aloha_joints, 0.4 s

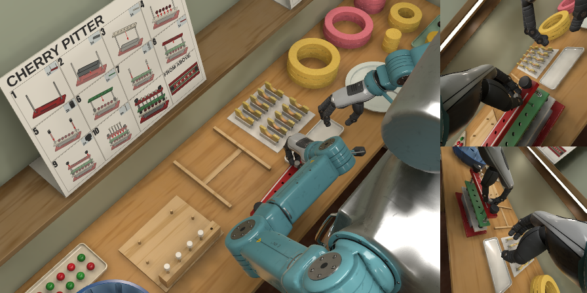R joints 3 83 -42 122 52 -21 11, 323 -308 202, 6 5 -100, 78 62 7, 37, tips 15 21 124, 24 73 125, 7 73 125. L joints 42 -7 -90 88 2 -84 78, 334 -151 173, 7 -2 -100, -96 28 -7, 7, tips 15 -35 124, 24 -57 126, 7 -58 126. Torso joints 548. Base. Camera -44 588 1383, 38 -44 -82, -76 -65 0
[0.739, -0.116, -1.577, 1.530, 0.028, -1.459, 1.366, 0.07, 0.015, -0.035, 0.124, 0.024, -0.057, 0.126, 0.007, -0.058, 0.126, 0.053, 1.446, -0.737, 2.132, 0.901, -0.364, 0.197, 0.39, 0.015, 0.021, 0.124, 0.024, 0.073, 0.125, 0.007, 0.073, 0.125, 0.548, 0.000, 0.000, 0.000]

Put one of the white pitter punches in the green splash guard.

[0.740, -0.116, -1.576, 1.533, 0.029, -1.462, 1.365, 0.14, 0.015, -0.032, 0.125, 0.024, -0.061, 0.126, 0.006, -0.061, 0.125, 0.053, 1.446, -0.737, 2.132, 0.901, -0.364, 0.197, 0.38, 0.015, 0.021, 0.124, 0.024, 0.073, 0.125, 0.006, 0.073, 0.125, 0.548, 0.000, 0.000, 0.000]
